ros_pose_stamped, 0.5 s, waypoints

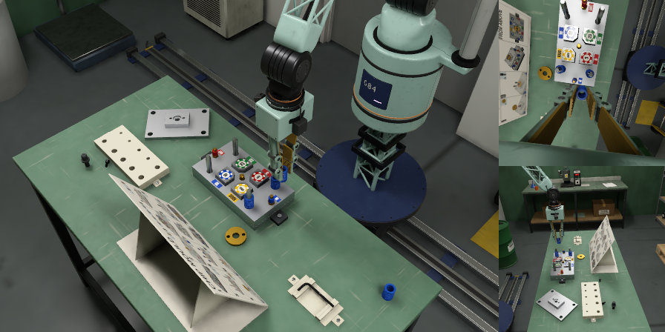R 730 131 178, 0 2 -100, -100 0 0, 27. Base. Camera 1390 741 1198, -44 -50 -75, -74 67 -1
pose: {position: {x: 0.7303, y: 0.1308, z: 0.1782}, orientation: {x: -0.709, y: 0.706, z: 0.006, w: 0.007}}
gripper: {position: 0.0266}
base: {forward: 0.0000, left: 0.0000, turn_left: 0.000}

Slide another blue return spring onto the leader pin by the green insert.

pose: {position: {x: 0.7085, y: -0.0739, z: 0.1763}, orientation: {x: -0.706, y: 0.709, z: -0.001, w: 0.002}}
gripper: {position: 0.0000}
base: {forward: 0.0000, left: -0.0001, turn_left: 0.000}
